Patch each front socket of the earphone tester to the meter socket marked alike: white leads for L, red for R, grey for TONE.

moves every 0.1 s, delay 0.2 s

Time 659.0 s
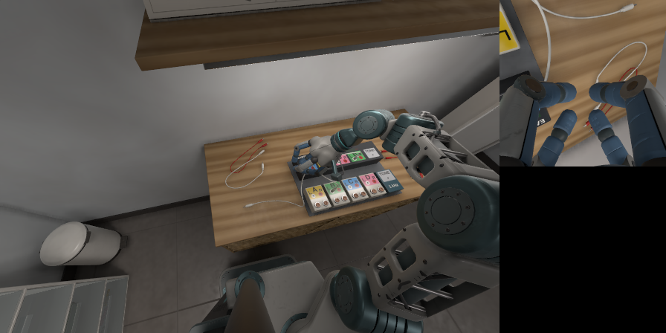C559 R545631329457590508442465574028t500476658i524500657m500524657r476500657e571548260 E578560

R472510484485535493500e470492488
R472511484486535493500
R472511484488536493500
R473511484489537492500
R472511484490537492500
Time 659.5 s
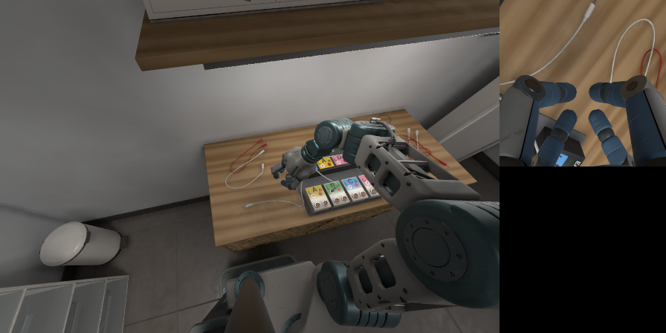C559 R530636320471596505498494600028t500476658i524500657m500524657r476500657e556543253 E578560

R470512484491537492500
R469513482493537492500
R468514481494537492500
R466518480495536492500
R467521482497534492500
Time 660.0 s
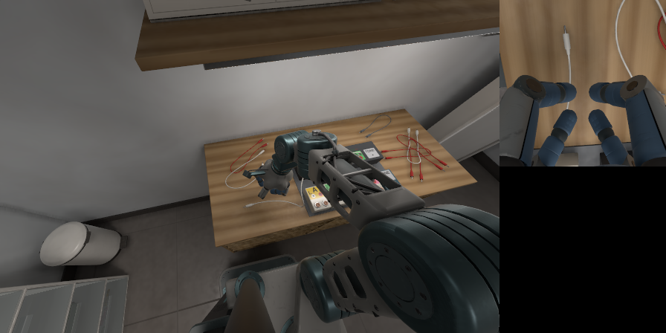C559 R515642311487599502561506579028t500476658i524500657m500524657r476500657e543542250 E578560

R476524486498526494500
R485526491499517496500
R494523496500508498500
R498517498
R500509499
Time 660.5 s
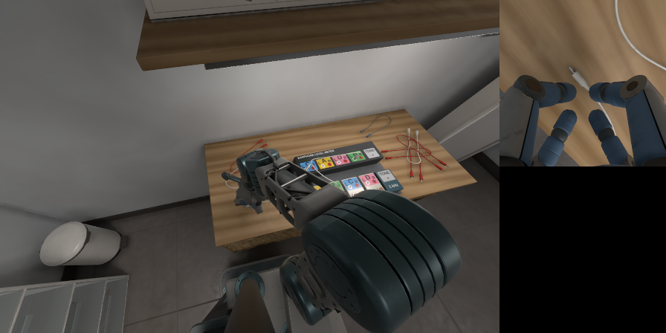C559 R502654303500600499593500538028t500476658i524500657m500524657r476500657e528543254 E578560

R501503500500500501500
hold
hold
Rt500498500i498500500m500503500r501500500
Rt500491500i496500500m500509500r504500501
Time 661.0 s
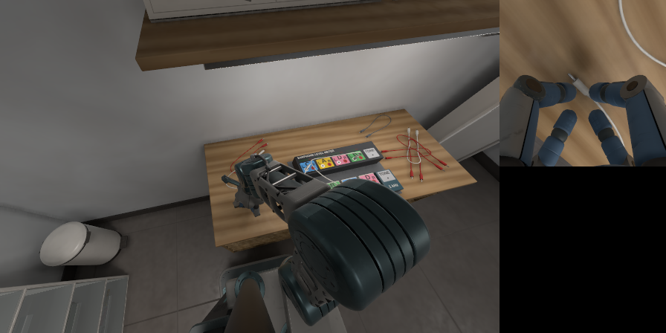C559 R501659303500600500593500536028t500476658i524500657m500524657r476500657e526544257 E578560

Rm500519505
Ri498500500m500519504r503500500
Rm500519503
Rm500520502
Rm500520501
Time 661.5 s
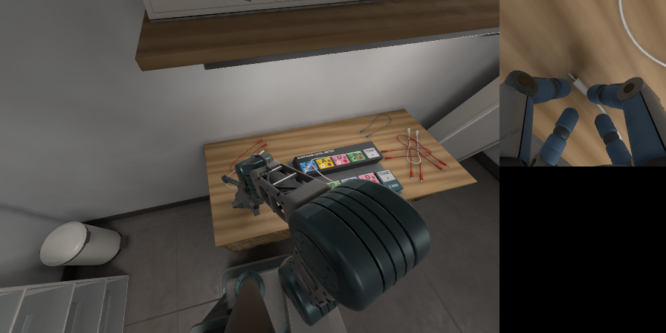C559 R501659303500600500593500536051t500468658i520500657m500538661r480500658e526544257 E578560

Rm500520500
Rm500520498
Rm500520497
Rm500520496
Rm500520495
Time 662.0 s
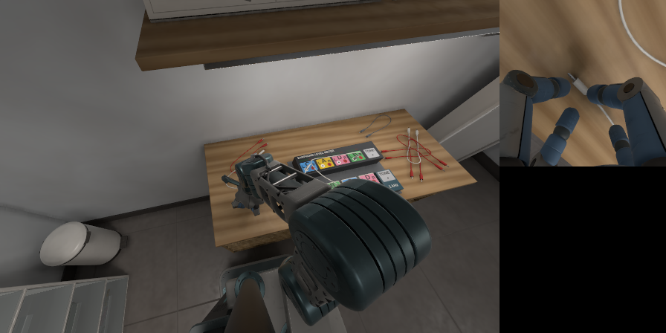C559 R501659303500600500593500536080t500468658i520500657m500566662r480500657e526544257 E578560

Rm500517495
Rm500513496
R499503500500502500500m500510496
R499508501500505500500m500508497
R499511502500505500500m500507497
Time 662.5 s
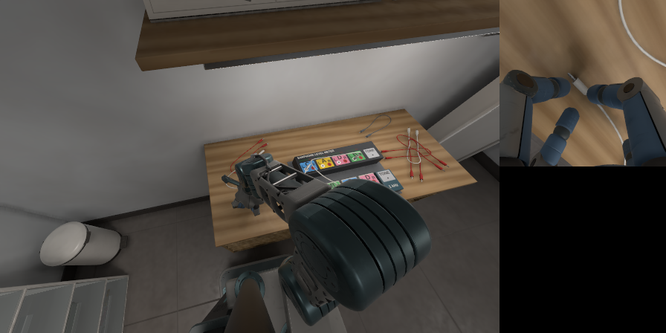C559 R501659303500600500593500536107t500468658i520500657m500593656r480500657e526544257 E578560

R499511501501503500500m500506498
R499510500m500505498
R500509500m500505498
R500507500m500503499
R500506500
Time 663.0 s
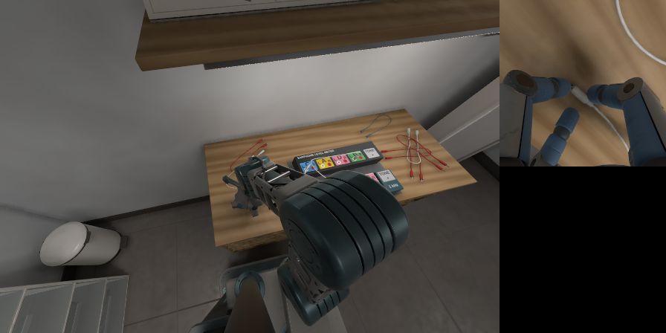C559 R501664303500600500595500530117t500467658i520500657m500604652r480500657e523545260 E578560

R500504500
R500503500
R500502500
hold
Rt500499500
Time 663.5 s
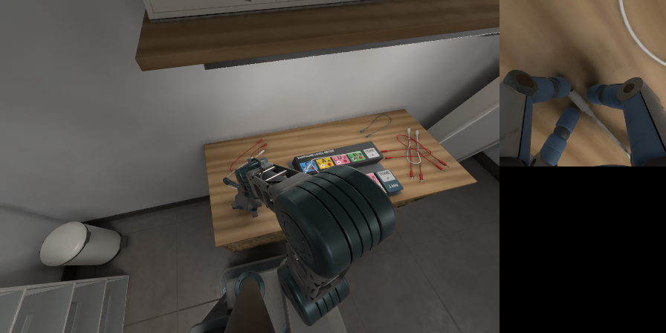C559 R501667303500600500595500530120t500468657i520500657m500607651r480500657e522546262 E578560

hold
Rt500498501
Rt500499501i492500500r508500500
hold
Rt500499501i492500500r508500500
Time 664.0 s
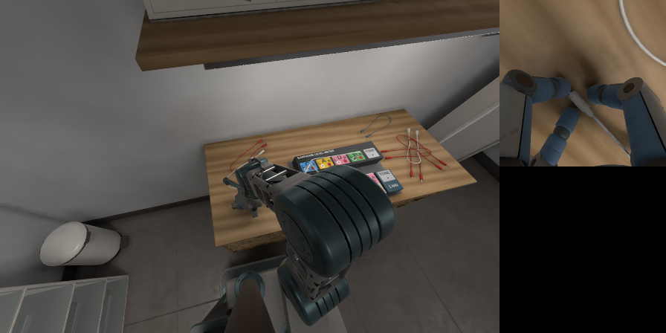C559 R501667303500600500595500530120t500468657i520500657m500607651r480500657e522546262 E578560

Ri492500498r507500498
Rt500498501i489500497r511500497
Ri489500496r512500496
Ri488500496
Rt500499500i485500493r515500493
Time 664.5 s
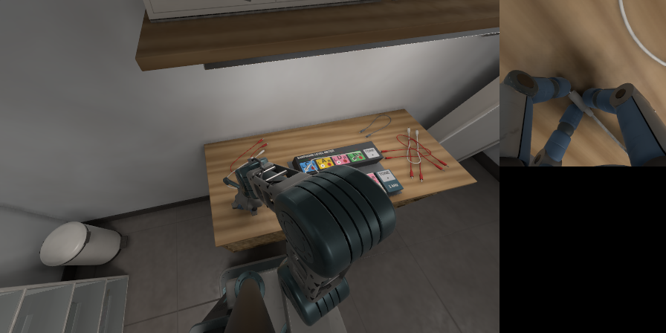C559 R501667303500600500595500530120t500467658i513500658m500607651r487500658e522546262 E578560

Rt500500499i483500490r517500490
Rt500501498i482500490
hold
hold
Rt500500501i492500495r509500495
